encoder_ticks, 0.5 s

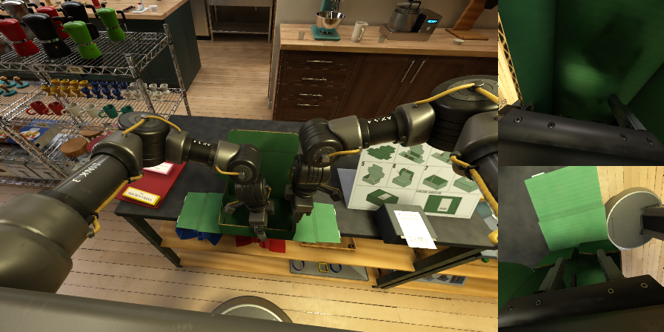R joints 93 14 -112 111 -69 -6 95, 439 -110 85, 1 0 -100, -100 0 -1, 59. L joints 76 6 -105 99 -62 -17 88, 423 -16 15, 3 -23 -97, 100 0 3, 108. Torso joints 766. Base. Camera 122 8 658, 64 6 -76, 10 -100 0
3101,2212,768,3313,1267,1980,3133,59,2917,2122,850,3173,1346,1851,3051,108,766,0,0,2048

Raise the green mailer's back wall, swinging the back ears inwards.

3083,2217,770,3256,1274,2053,3075,49,2910,2121,849,3147,1351,1876,3032,108,765,0,0,2048
